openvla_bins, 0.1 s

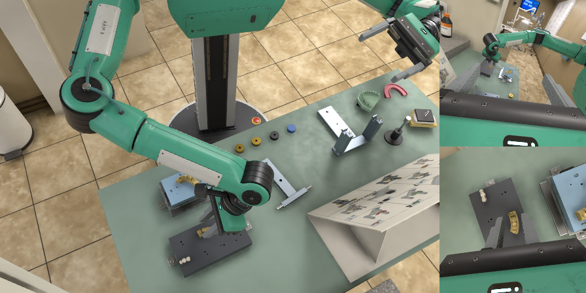R -32 192 864, -50 56 66, -24 -82 52, 30. L 359 -201 796, -87 44 -20, -48 -83 28, 110. Base. Camera 899, 0 -53 -85

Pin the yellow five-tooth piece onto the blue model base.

127 131 133 128 130 128 70 128 128 128 128 128 128 255 128 128 128
